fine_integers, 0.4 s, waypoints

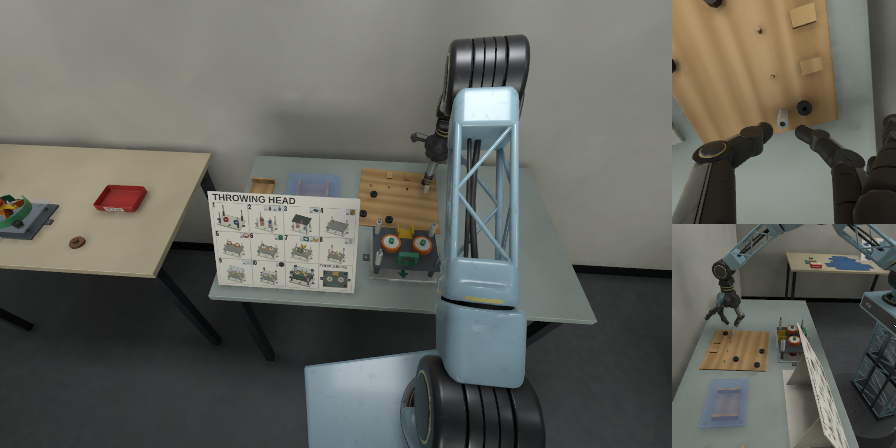R 825 -255 913, -1 1 -100, 84 -54 -1, 29, tips 0 -27 176, 30 124 157, 0 25 178, -30 125 157. Base. Camera 15 194 1713, 61 -8 -79, -12 -99 0
82450,-25477,91285,-27476,-15030,63,2900,0,-2698,17583,3034,12420,15696,0,2533,17830,-3034,12504,15660,0,0,0

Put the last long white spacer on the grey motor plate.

82321,-25360,87584,-27515,-15062,0,2945,0,-2782,17556,3034,12357,15767,0,2609,17803,-3034,12500,15681,3,0,0
